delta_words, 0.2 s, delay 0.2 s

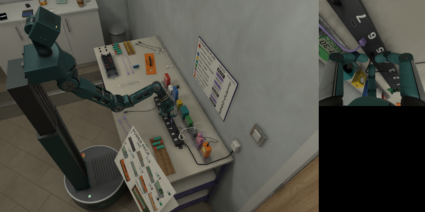R 79 1233 950, 14 99 1, -75 9 65, 20, tips 0 -19 137, 15 9 137, -17 10 137. Base. Camera 1298, 1 77 64, 100 -1 0

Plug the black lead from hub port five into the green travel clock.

R left 5 up 36 close 2t500501500i501501500m501499500 B500500500
